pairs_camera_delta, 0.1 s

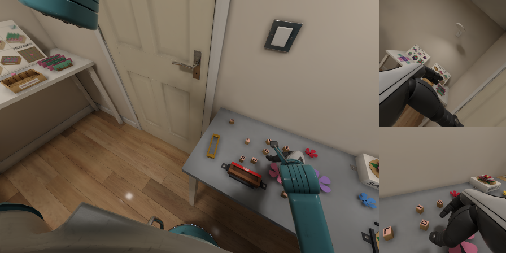R 336 115 545, -13 10 99, 98 -17 14, 23, tips 15 20 124, 15 73 126, 6 43 74. L -253 -288 264, -9 -70 71, 100 -7 6, 96, tips 15 12 123, 21 -106 124, 4 -106 125. Base. Camera 561, 0 -64 -77

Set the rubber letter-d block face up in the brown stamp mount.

R: position x=+2 y=-4 z=+19 grip=-6 thumb thumb_x=+0 thumb_y=+5 thumb_z=+0 index index_x=+0 index_y=-6 index_z=+0 middle middle_x=+0 middle_y=+0 middle_z=-1 | L: position x=+0 y=+0 z=+0 | base forward=+0 left=+0 turn_left=+0.0
